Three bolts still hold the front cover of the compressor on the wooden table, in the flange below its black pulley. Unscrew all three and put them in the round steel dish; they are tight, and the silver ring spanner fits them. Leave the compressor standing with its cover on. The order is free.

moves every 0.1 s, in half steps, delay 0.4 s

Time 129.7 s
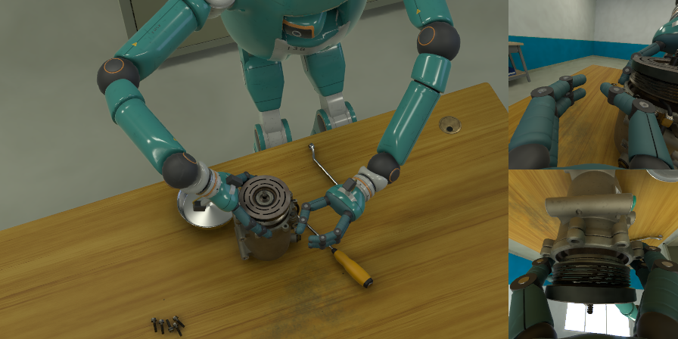C557 R482902482566575505485507599113t500435646i512568647m488561647e409863545 L509901464425500433433500575020t500519646i512482647m488482647e584860558

L492500501
L490500502
L491500503
L491500503
L491500503
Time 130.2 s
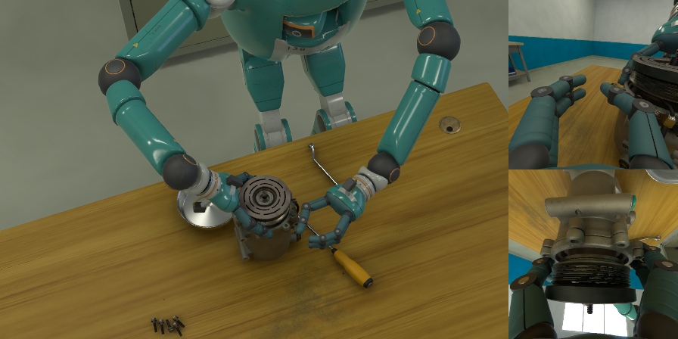C557 R482902482566575506484507598113t500435646i512567647m488561647e409863544 L509901464425500433433500575020t500519646i512482647m488482647e584860558

L493500503
R500500500 L500500500t500501500
hold
Lt500502500
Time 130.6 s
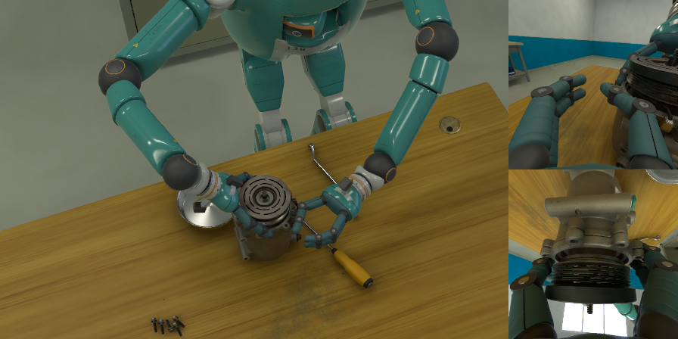C557 R482902482565575506484507598112t500435646i512567647m488561647e409864544 L507901465425500433433500575020t500519646i512482647m488482647e583860558

hold
hold
hold
L497490499
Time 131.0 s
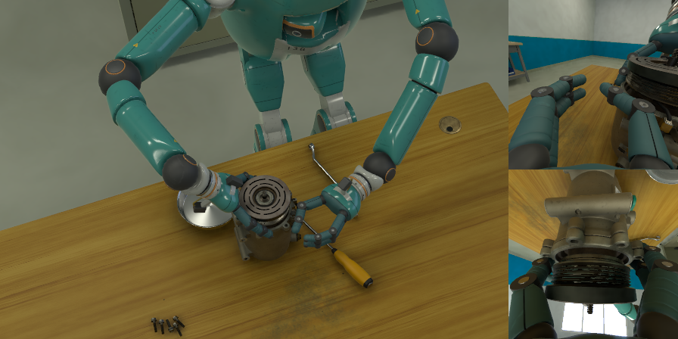C557 R482902482565575506483507598112t500435646i512567647m488561647e410864544 L507901465425500433433500575020t500519645i512482647m488482647e583860558

L497482499
L490482502
L486490503
L488494502
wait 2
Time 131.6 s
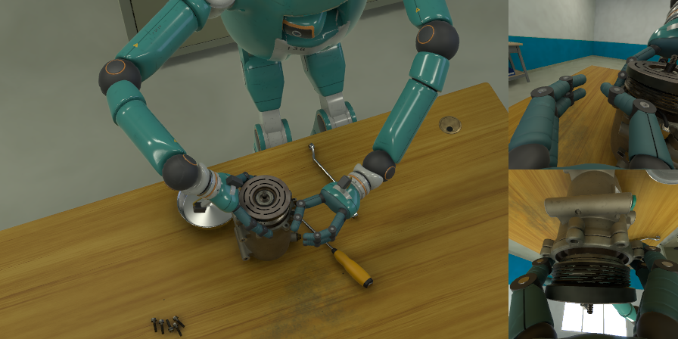C557 R482902482565575506483507598112t500435646i512567647m488561647e410864544 L506899465425500433433500575021t500519645i512482647m488482647e583859558

hold
Ri500480504m500478502
hold
hold
L501500502
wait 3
L500502500
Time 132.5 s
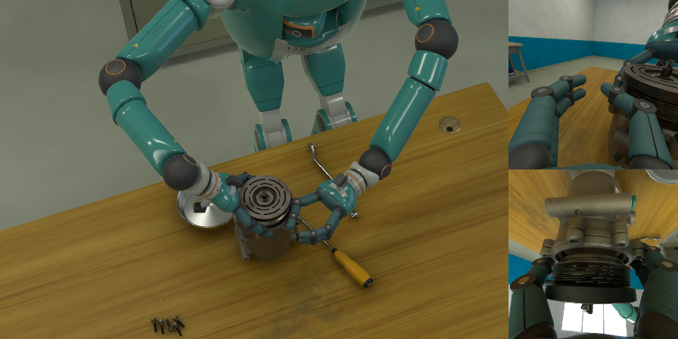C557 R483902482565575506483507598112t500435646i512567647m488561647e410864544 L504898465425500433433500575021t500520645i512482647m488482647e583858558

L500506500
L500508500
L500508500
L500510500
L500512500t500499500
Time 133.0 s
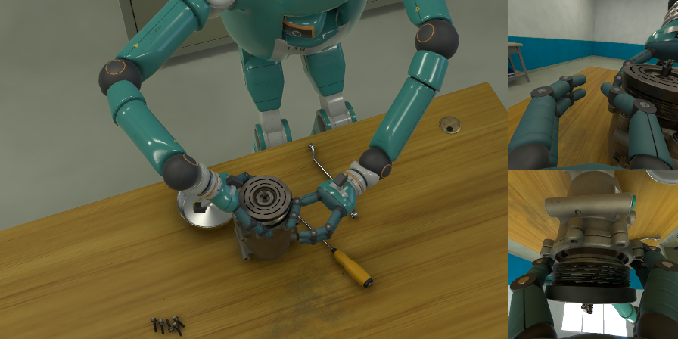C557 R483902482565575506483507598112t500435646i512567647m488561647e410864544 L504898466425500433433500575021t500520645i512482647m488482647e583858558

L500500500
hold
L500500500
hold
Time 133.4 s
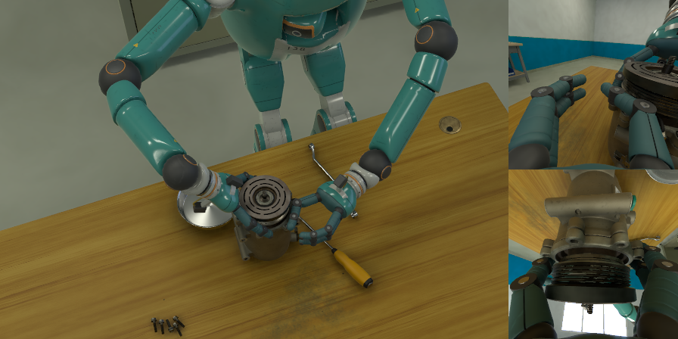C557 R482902482565575506483507598112t500435646i512567647m488561647e410864544 L504899465425499433433500575021t500520645i512482647m488482647e583859558

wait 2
L497496486
L495496474500502500500
L496508482
L501520497
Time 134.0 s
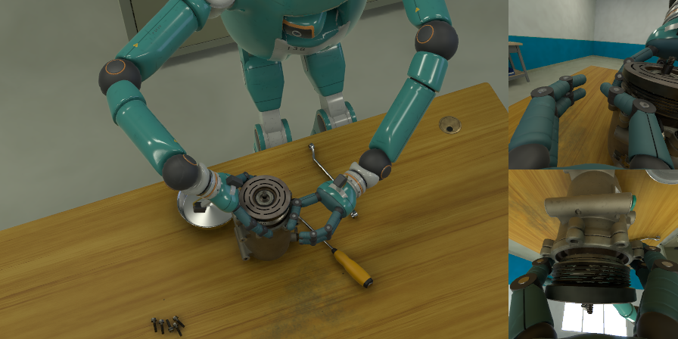C557 R482902482565575506483507598112t500435646i512567647m488561647e410864544 L504899466425500433433500575020t500519645i512482647m488482647e583859558

L504520511
L506520523
L509520535t500501500
L508520544
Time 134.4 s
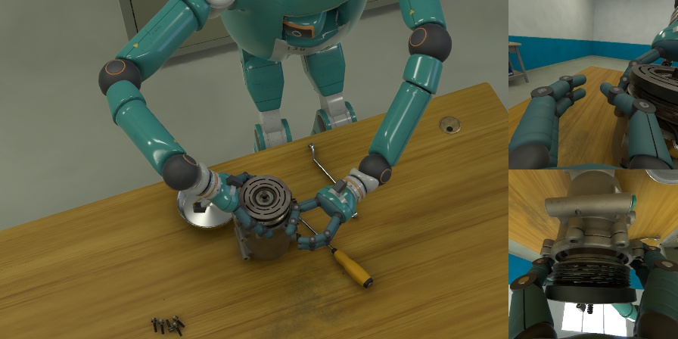C557 R482902482566575506483507598112t500435646i512567647m488561647e410864544 L504899462425500434434500575020t500519645i512482647m488482647e579861557

L504520545t500504501
L498510541t500506502
L495490527t500508502
L493476509t500509503
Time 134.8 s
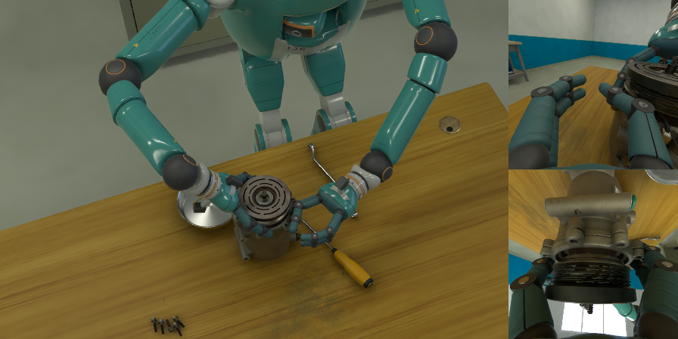C557 R482902482565575506483507598112t500435646i512567647m488561647e410864544 L506899466425500433433498575017t500516645i512482647m488482647e584860558

L483478466t500510503e466496494
L475488426t500509503e427524487
L481504439t500501500e439534491
L496520478t500497499e473526497
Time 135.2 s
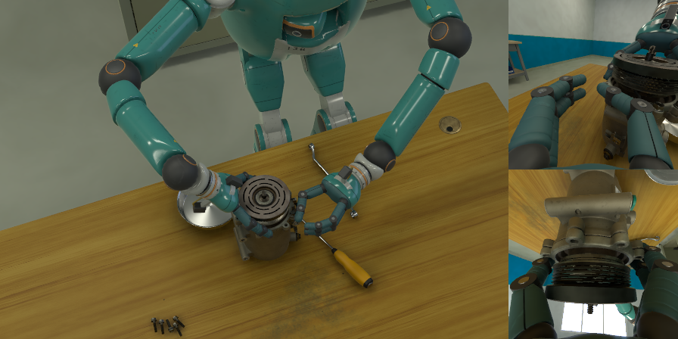C557 R482902482565575506483507598112t500435646i512567647m488561647e410864544 L507901473425500434434499575015t500514644i512482647m488482647e591858559

L507522506t500496499
L507520519t500496499
L509520531t500497499
L512520543
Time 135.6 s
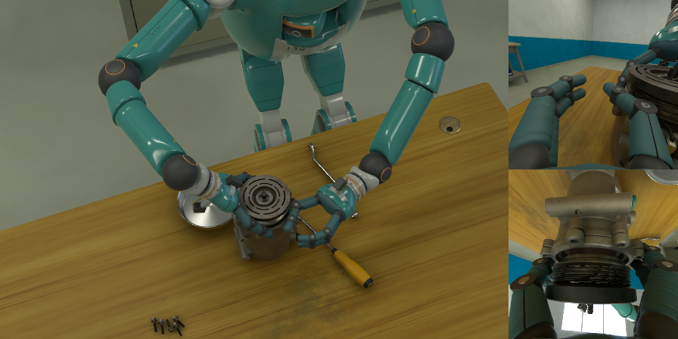C557 R482902482566575506483507598112t500435646i512567647m488561647e410863544 L503898463425500434434500575025t500523647i512482647m488482647e580861557

L513522546
L508522544
L499496530t500506502
L495476515t500507502
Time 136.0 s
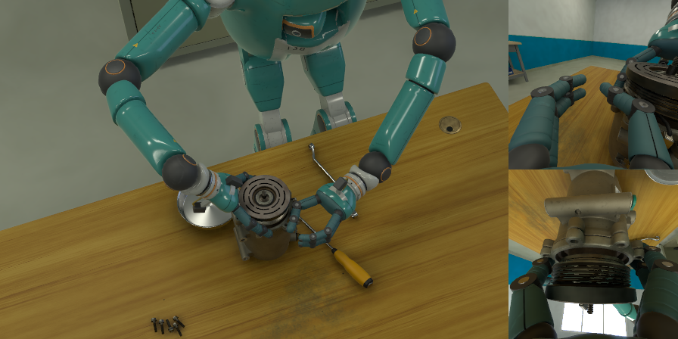C557 R482902482565575506483507598112t500435646i512567647m488561647e410864544 L504899465425500434434498575019t500518645i512482647m488482647e583860558

L486474475t500509502
L476484430t500509502
L481504432t500503501
L495520470t500499500
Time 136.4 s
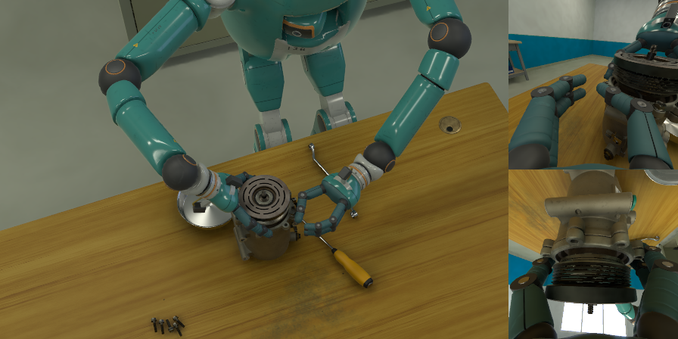C557 R482902482565575506483507598112t500435646i512567647m488561647e410864544 L507901473425500434434499575014t500513644i512482647m488482647e591858559

Rm500476502 L505520502
L509520518t500497500
L509520529t500497500e527494503
L513520540
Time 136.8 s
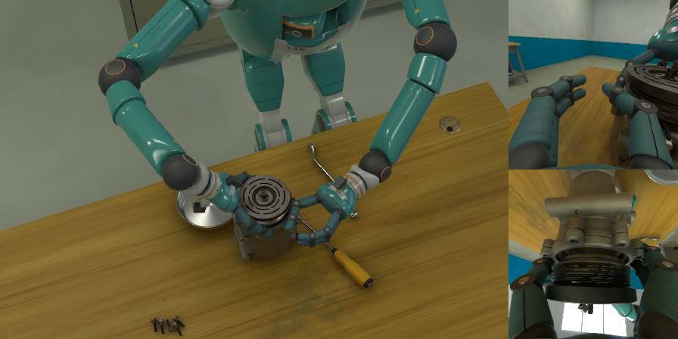C557 R482902482566575506483507598112t500435646i512567647m488561647e410863544 L503898463425500434434500575023t500522646i512482647m488482647e581861557

L510520545
L506520545t500504501
L499496532t500506501
L496480518t500508501
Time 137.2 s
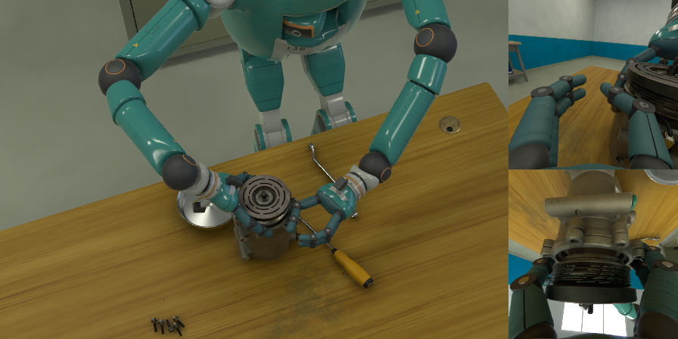C557 R482902482565575506483507598112t500435646i512567647m488561647e410864544 L504899465425500434434498575019t500518645i512482647m488482647e584861558

L489474483t500510502
L478482440t500510502
L480500429t500504501
L492516460t500499500
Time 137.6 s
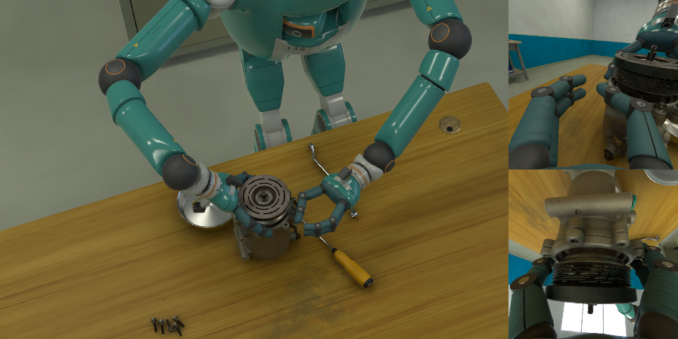C557 R482902482565575506483507598112t500435646i512568647m488561647e409864544 L507901473425500434434499575014t500513644i512482647m488482647e591859559

L504520494t500497500
L510520515t500496500
L510520526e527494503
L512520538t500498500
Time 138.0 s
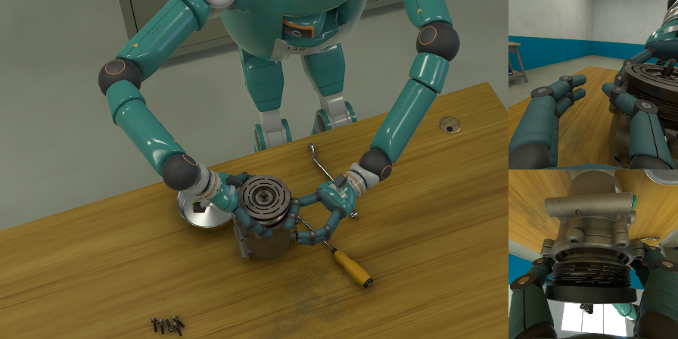C557 R482902482565575506483507598112t500435646i512567647m488561647e410864544 L503898464425500434434500575024t500522646i512482647m488482647e582862558

L512520545
L510520545t500503500
L502504535t500506501
L497484520t500507501
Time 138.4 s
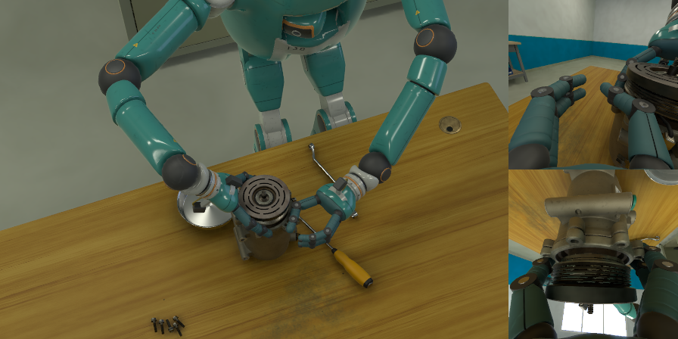C557 R482902482565575506483507598112t500435646i512567647m488561647e410864544 L504899465425500434434498575019t500518646i512482647m488482647e583862558

L495474510t500509502
Lt500510503
L499496503t500508502
Lt500501500
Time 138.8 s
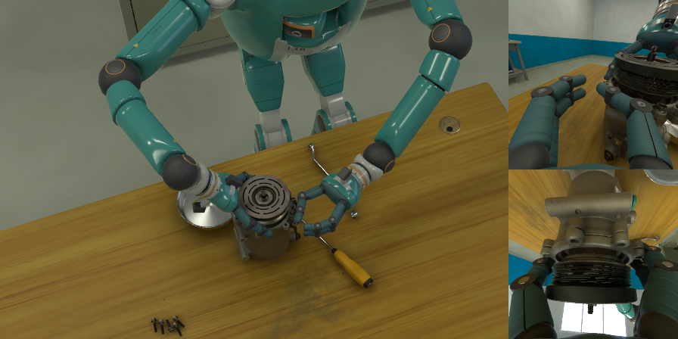C557 R482902482565575506483507598112t500435646i512568647m488561647e409864544 L507901473425500434434499575014t500513644i512482647m488482647e591860559

Lt500497500
hold
L500500496t500498500
L492498460500498500500
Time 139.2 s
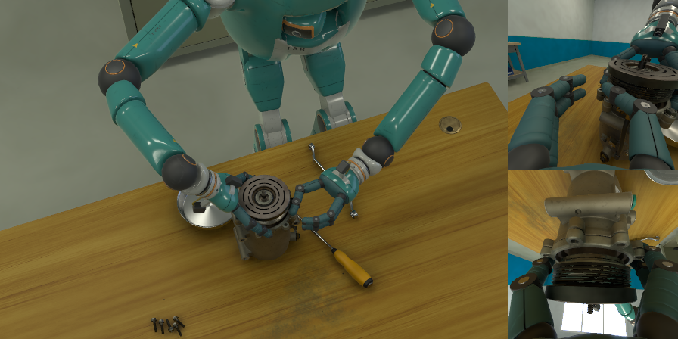C557 R482902482565575506483507598112t500435646i512568647m488561647e410864544 L506898474425500434434500575023t500522646i512482647m488482647e592858559

L483496425500496500500
L485508442
L495522481
L505520509
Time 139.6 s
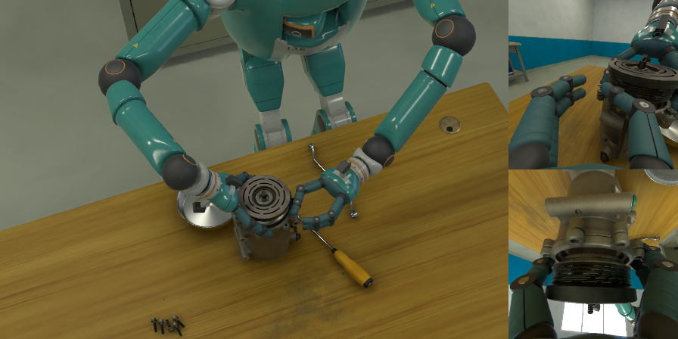C557 R482902482565575506483507598112t500435646i512567647m488561647e410864544 L507898473425500434434500575021t500520646i512482647m488482647e592858559

L506518521
L506518534e527492505
L510520543
L507520547t500502500
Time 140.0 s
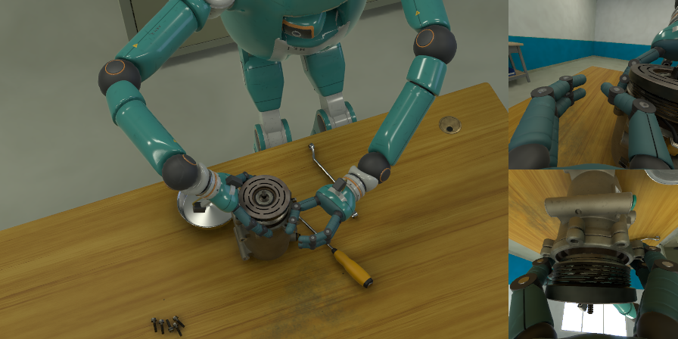C557 R482902482565575506483507598112t500435646i512567647m488561647e410864544 L504899463426500433433500574021t500520646i512482647m488482647e583863558

L501518544t500504501
L496492529t500506501
L493478511t500508502
L484476470t500509502
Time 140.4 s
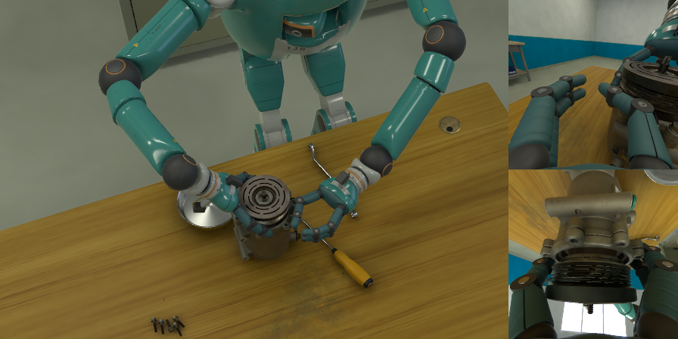C557 R482902482565575506483507598112t500435646i512567647m488561647e410863544 L506899468427500432432499573017t500515645i512482647m488482647e589861559

L477488427t500509502
Rt500528502i500481504 L485506435t500502501
L497520474t500498500
L506522504
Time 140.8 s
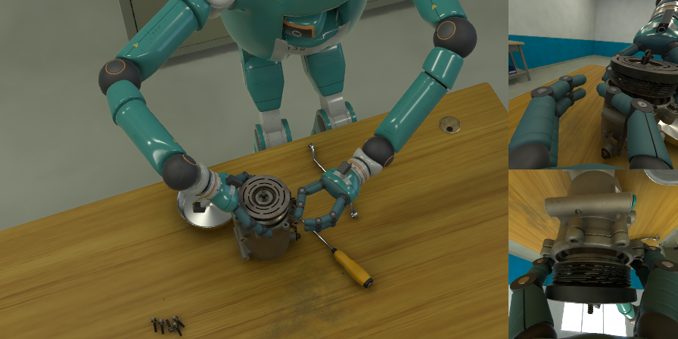C557 R482902482565575506483507598112t500435646i512568647m488561647e410864544 L507899474426500432432500574016t500515644i512482647m488482647e593859560

L507518519t500496500
L509518531t500497500e529494504
L512520543t500499500
L512520545t500500499
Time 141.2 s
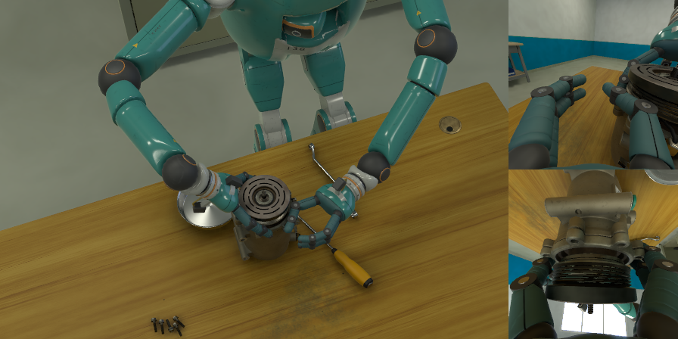C557 R482902482565575506483507598112t500435646i512567647m488561647e410863544 L504899463426500433433500574024t500522646i512482647m488482647e583863558

L508522544
L500504534t500505501
L496480517t500508502
L488474479t500509503
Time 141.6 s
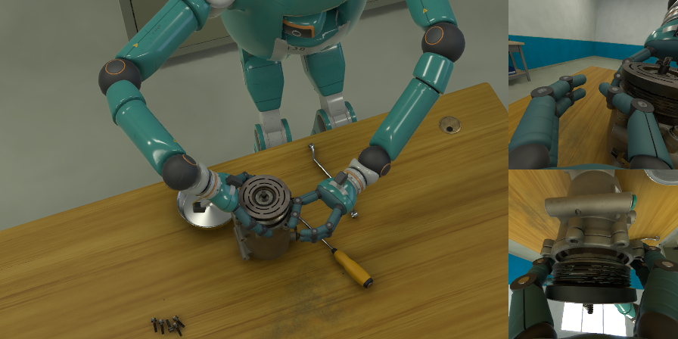C557 R482902482565575506483507598112t500435646i512567647m488561647e410864544 L505899468427499432432499573018t500516646i512482647m488482647e588861559

L479482433t500510503
L484502429t500503501
L494518466t500499500
L504520499
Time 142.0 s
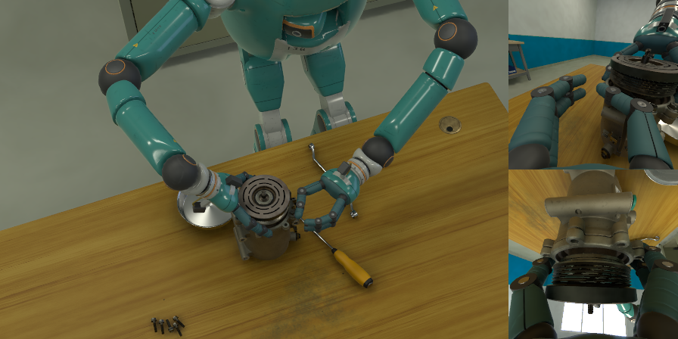C557 R482902482565575506483507598112t500435646i512567647m488561647e409864544 L507899474426500432432499573015t500513643i512482647m488482647e594860560

L506518517t500497499e513502501
L509518529e527496505
L511520541e536496506
L512520545
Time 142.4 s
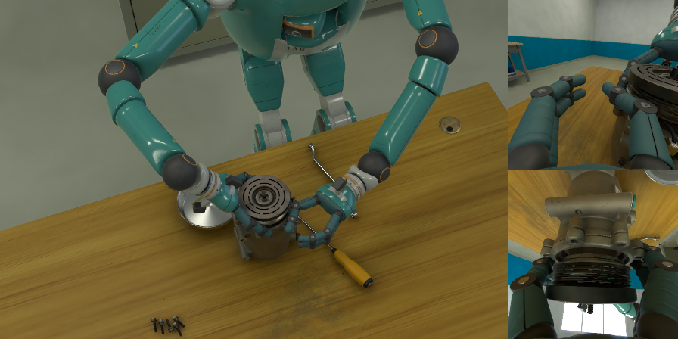C557 R482902482565575506483507598112t500435646i512567647m488561647e410864544 L504898463426500433433500574023t500522646i512482647m488482647e584864558

L509522546
L501510536t500505502
L497482520t500507502
L489474489t500509503
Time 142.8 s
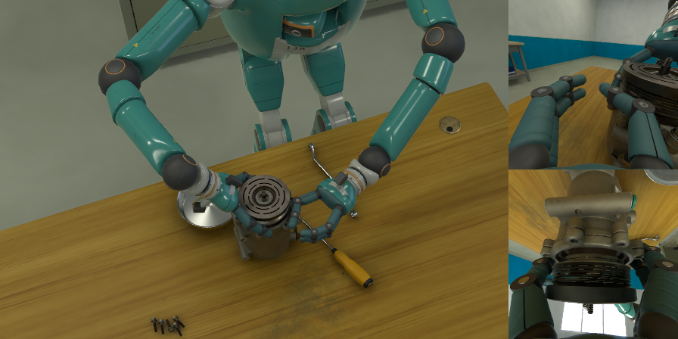C557 R482902482565575506483507598112t500435646i512567647m488561647e410863544 L505898468427499432432499573018t500517645i512482647m488482647e588862559

L480480441t500510503
L481498426t500505502
L492514456t500499500
L504522492
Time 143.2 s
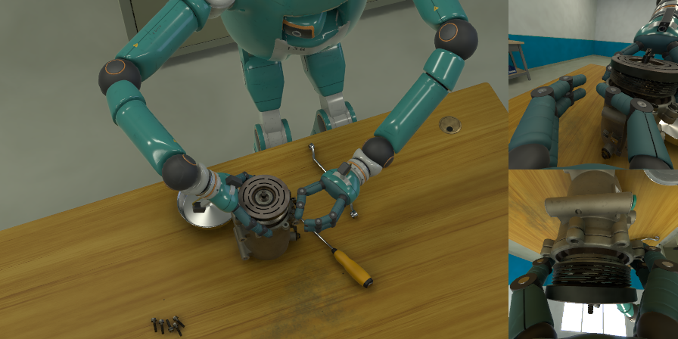C557 R482902482565575506483507598112t500435646i512567647m488561647e409864544 L508899474427500432432499573014t500513644i512482647m488482647e595860560

L509520514t500497499
L510520526t500497499
L512520538
L512520545e536496506
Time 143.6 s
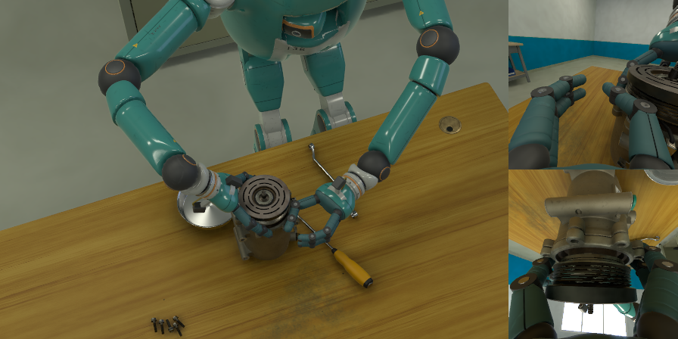C557 R482902482565575506483507598112t500435646i512567647m488561647e410864544 L504898463426500433433500574023t500522647i512482647m488482647e584864558

L510522545
L509516537t500504501
L516492515t500507502
Rm500475502 L520482503t500508502
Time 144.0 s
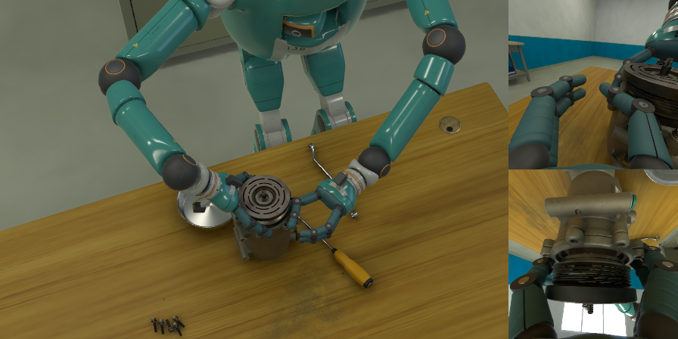C557 R482902482565575506483507598112t500435646i512567647m488561647e410864544 L505898467427499432432499573018t500517645i512482647m488482647e589864559

L516486498t500506501
Lt500501500
Lt500499500
L500500500
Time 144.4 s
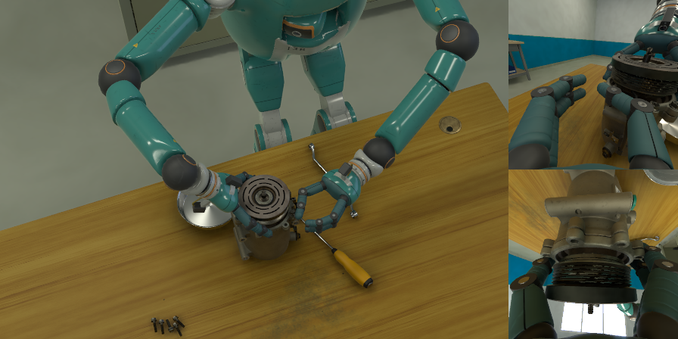C557 R482902482565575506483507598112t500435646i512567647m488561647e410864544 L508900474426500432432499574017t500516645i512482647m488482647e596862560

L497504486
L487512447
L478516425500498500500
L474512454
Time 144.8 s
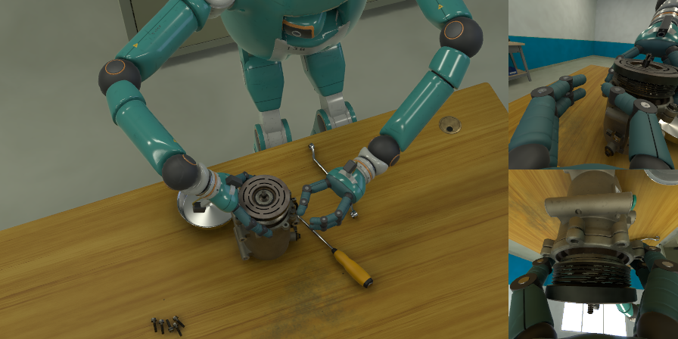C557 R482902482565575506483507598112t500435646i512567647m488561647e410864544 L510898474426500432432500574021t500520646i512482647m488482647e597860561

L476502492
L485500516
L487500528
L489502538
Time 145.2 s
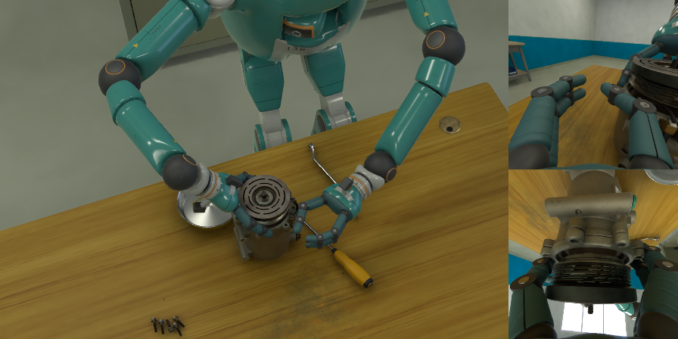C557 R482902482565575506483507598112t500435646i512568647m488561647e410864544 L507901463426500432432500574021t500519646i512482647m488482647e588865558

L491502546t500506501e530490506
L493504545t500508502
L496504540t500510503
L508504522t500511503
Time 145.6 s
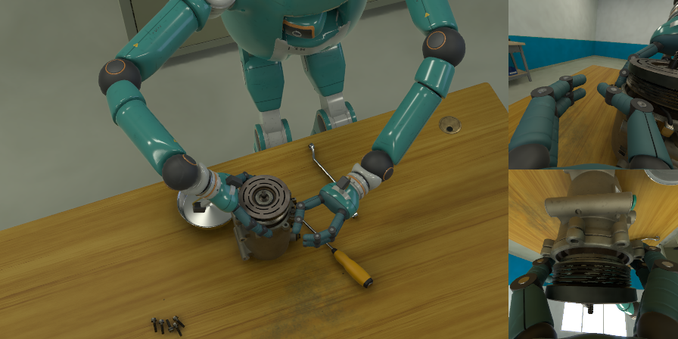C557 R482902482565575506483507598112t500435646i512567647m488561647e409864544 L506900466427500432432500573015t500514644i512482647m488482647e588866559

L515504499t500513503
L503502456t500512503
L489502423
L478500442t500501500
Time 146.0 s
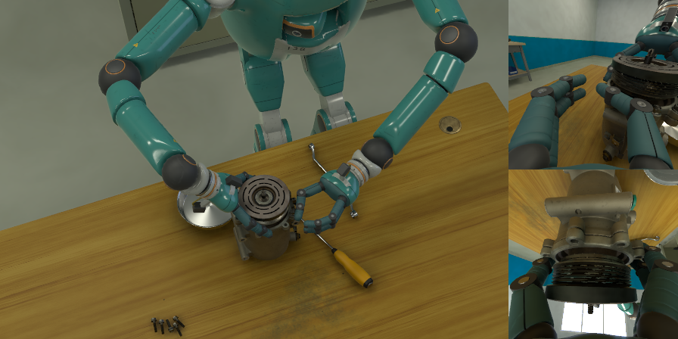C557 R482902482565575506483507598112t500435646i512567647m488561647e409864544 L508900473427500432432500573014t500513644i512482647m488482647e595863560

L475500484t500496499
L482500515t500495499
L485502529
L488502536t500501500
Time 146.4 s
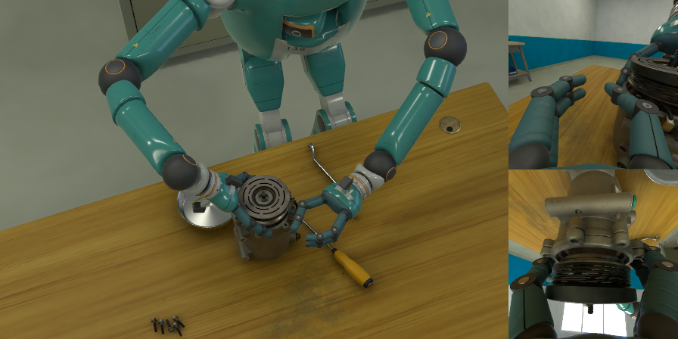C557 R482902482565575506483507598112t500435646i512567647m488561647e410864544 L507901463426500432432500574027t500526647i512482647m488482647e589866559

L491504544e530492506
L492504548t500507501
L494504543t500509502
L506504528t500511503
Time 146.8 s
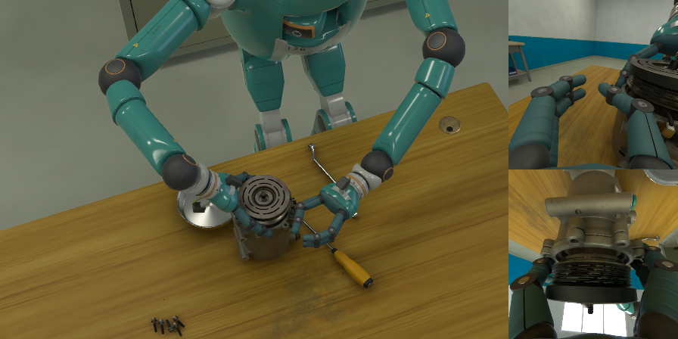C557 R482902482565575506483507598112t500435646i512568647m488561647e409863544 L506900465427500432432500573016t500515645i512482647m488482647e588866559

L517504504t500512504
L508504463t500512503
L493502424t500509502
L479498437t500500499
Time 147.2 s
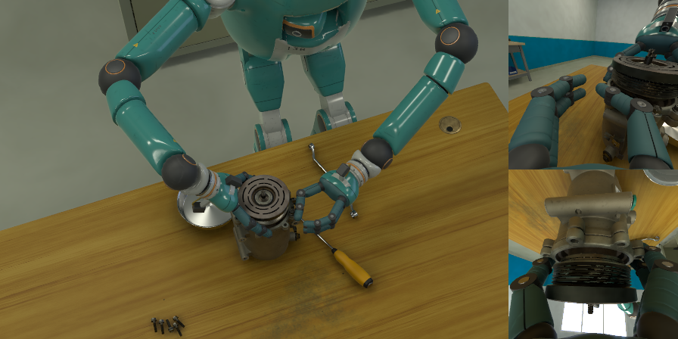C557 R482902482565575506483507598112t500435646i512568647m488561647e409864544 L507900473427500432432500573014t500513643i512482647m488482647e595864560

L476498477t500496499
L482500509t500495499
L486500525t500497500
L488500536
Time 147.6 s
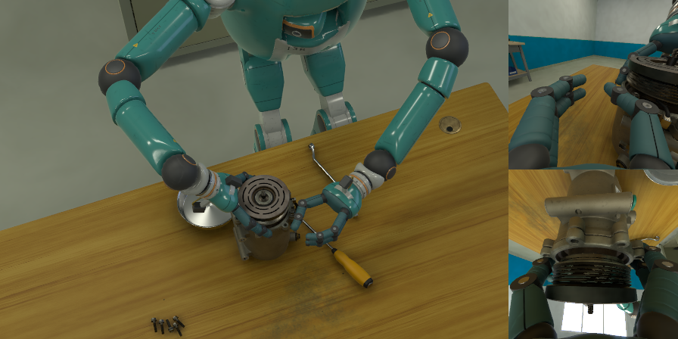C557 R482902482565575506483507598112t500435646i512567647m488561647e409864544 L507901464426500432432500574026t500525647i512482647m488482647e590867559

Rm500474502 L491500544t500504501e533494507
L493502545500500500500t500507502
L495504544t500509503
L505504530t500511503
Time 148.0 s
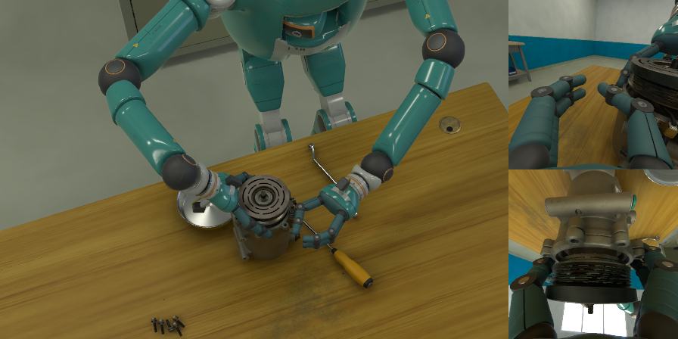C557 R482902482565575506483507598112t500435646i512568647m488561647e409864544 L506901465426500432432500574015t500514644i512482647m488482647e588867559

L517504511t500513504
L511502472t500513503
L495500429t500511502
L482498430
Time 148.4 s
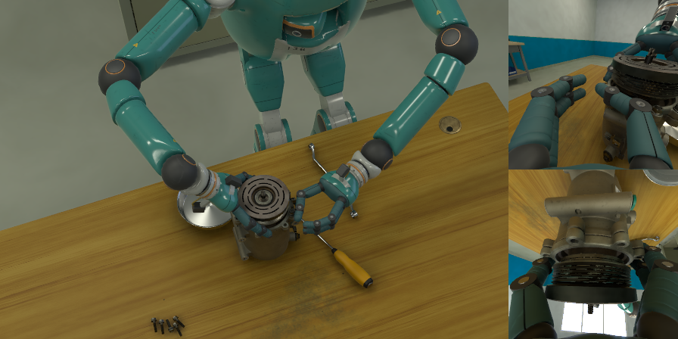C557 R482902482565575506483507598112t500435646i512568647m488561647e409864544 L507900473427500432432500573013t500512643i512482647m488482647e595866560

L477498468t500499500
L480498503t500497500
L485498523t500497499
L487498535
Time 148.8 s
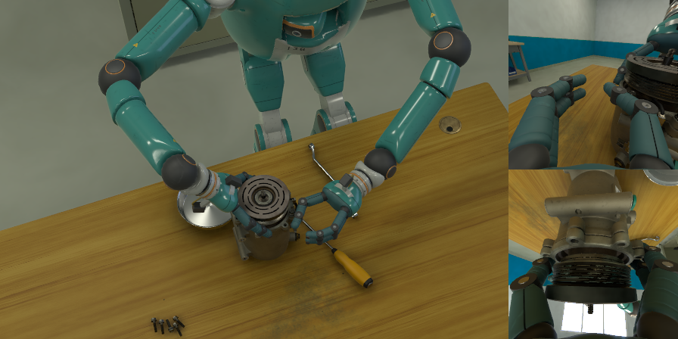C557 R482902482565575506483507598112t500435646i512567647m488561647e409864544 L507901465426500433433500574026t500525647i512482647m488482647e592867559

L490498542t500503500e533498507
L491500546t500506501e533496509
L493500545t500509502
L502500533t500511503
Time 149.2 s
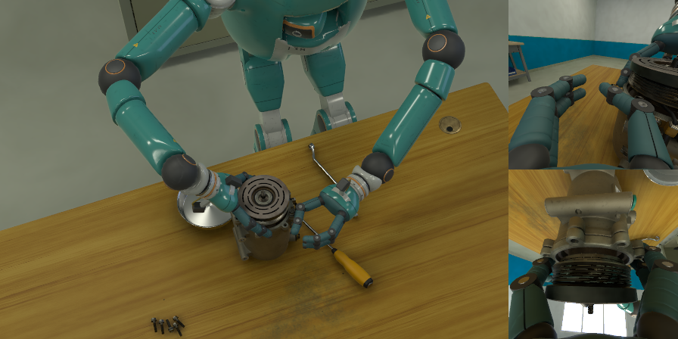C557 R482902482565576506483507598112t500435646i512568647m488561647e409863544 L506901465426500433433500574017t500516645i512482647m488482647e588868559

L514500514t500513504
L518500502t500514504
L511500500t500511503
Lt500508502
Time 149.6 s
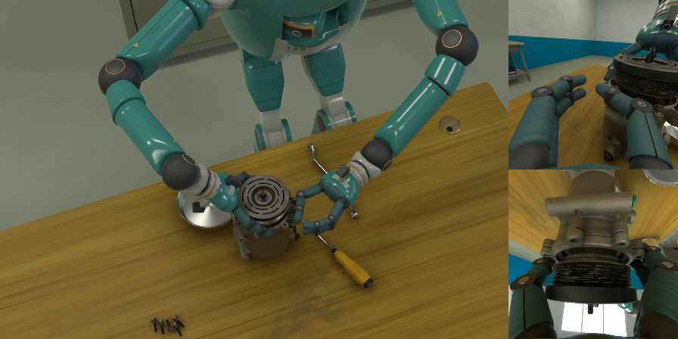C557 R482902482565576506483507598112t500435646i512568647m488561647e409863544 L507901473427500432432500573013t500512643i512482647m488482647e596867561

hold
hold
Lt500505502
L494500479
